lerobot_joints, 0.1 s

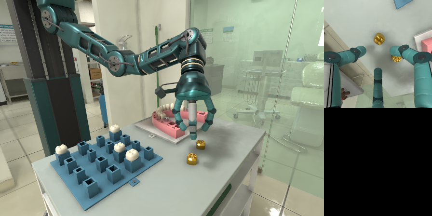R joints -10 56 54 -37 -93 -112, 676 42 107, 6 3 -100, -44 90 0, 52, tips 0 -34 152, 29 17 152, -30 17 153. Torso joints 654. Base. Camera 875 -359 321, -58 75 -32, 79 61 -2
{"j1.pos": -10.2, "j2.pos": 55.9, "j3.pos": 54.0, "j4.pos": -37.4, "j5.pos": -93.0, "j6.pos": -112.4, "grip.pos": 35, "thumb_x.pos": 0.0, "thumb_y.pos": -34.4, "thumb_z.pos": 152.3, "index_x.pos": 29.4, "index_y.pos": 17.0, "index_z.pos": 152.4, "middle_x.pos": -29.7, "middle_y.pos": 17.1, "middle_z.pos": 152.5, "t1.pos": 653.8, "forward.pos": 0.0, "left.pos": 0.0, "turn_left.pos": 0.0}

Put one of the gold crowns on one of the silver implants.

{"j1.pos": -10.2, "j2.pos": 56.3, "j3.pos": 54.6, "j4.pos": -37.4, "j5.pos": -93.7, "j6.pos": -113.0, "grip.pos": 35, "thumb_x.pos": 0.0, "thumb_y.pos": -33.6, "thumb_z.pos": 152.2, "index_x.pos": 29.6, "index_y.pos": 16.8, "index_z.pos": 152.4, "middle_x.pos": -29.3, "middle_y.pos": 17.5, "middle_z.pos": 152.5, "t1.pos": 626.4, "forward.pos": 0.0, "left.pos": 0.0, "turn_left.pos": 0.0}
